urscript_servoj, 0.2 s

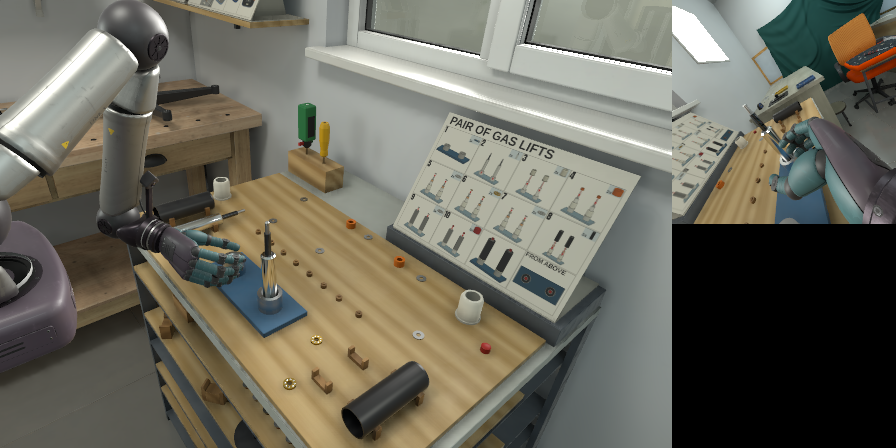R joints -16 58 18 128 86 -94 79, 429 -27 121, 88 -35 -30, -35 -93 7, 41, tips 15 19 125, 21 76 125, 4 75 125, -12 76 122, -27 78 109. Torso joints 717. Base. Camera 101 -680 629, 57 64 -52, 77 -64 5
servoj([-0.2792, 1.0077, 0.3137, 2.2358, 1.4981, -1.6371, 1.3849])
rq_move(145)
set_thumb([0.015, 0.019, 0.125])
set_index([0.021, 0.076, 0.125])
set_middle([0.004, 0.075, 0.125])
set_ring([-0.012, 0.076, 0.122])
set_little([-0.027, 0.078, 0.109])
set_torso([0.717])
set_base([0.000, 0.000, 0.0000])

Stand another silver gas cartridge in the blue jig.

servoj([-0.2672, 0.8950, 0.4279, 2.1826, 1.5814, -1.5494, 1.0512])
rq_move(144)
